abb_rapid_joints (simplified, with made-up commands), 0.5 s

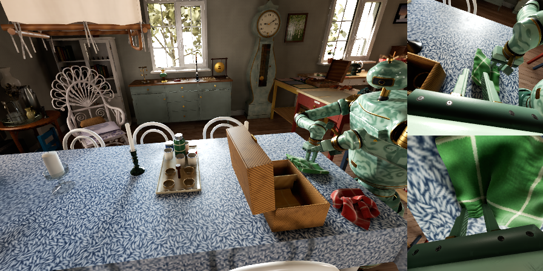R joints 83 12 -82 112 113 -126 31, 406 7 14, 1 1 -100, 94 34 1, 31. L joints 114 79 -92 134 122 -52 -4, 461 181 192, 31 -70 -64, -92 -39 -1, 28. Torso joints 180. Base. Camera 857 1073 683, 16 -88 -44, -99 -17 -3
T_ROB_R: MoveAbsJ [82.9,12.3,-81.7,112.4,113.3,-125.9,31.0], v10, fine, tool0;
T_ROB_R: g_MoveTo 31.0;
T_ROB_L: MoveAbsJ [114.3,79.5,-92.1,133.7,122.1,-51.8,-4.4], v10, fine, tool0;
T_ROB_L: g_MoveTo 27.7;
Set_torso [180.3];
Set_base [0.0,0.0,0.0];

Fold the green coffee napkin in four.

T_ROB_R: MoveAbsJ [82.5,12.1,-82.2,111.9,112.6,-125.7,31.1], v10, fine, tool0;
T_ROB_R: g_MoveTo 25.1;
T_ROB_L: MoveAbsJ [114.3,79.5,-92.1,133.5,122.1,-51.8,-4.5], v10, fine, tool0;
Set_base [0.0,0.1,0.0];
